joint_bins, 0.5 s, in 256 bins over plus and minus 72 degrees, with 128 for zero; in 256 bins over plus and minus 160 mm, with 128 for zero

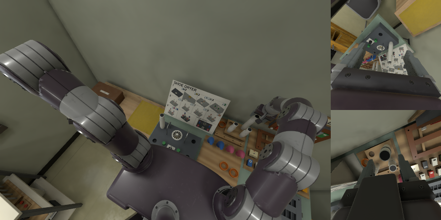R joints 12 62 15 57 0 31 0, 629 -312 230, 26 -6 -96, -22 -98 0, 60. L joints 85 18 22 114 22 49 -158, 145 436 353, 25 -37 -90, 82 57 -1, 94. Torso joints 888. Base. Camera 3 32 969, 47 24 -85, 45 -89 0

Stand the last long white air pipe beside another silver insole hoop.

128 151 122 109 128 130 128 162 128 128 128 128 128 128 128 255 128 128 128 128
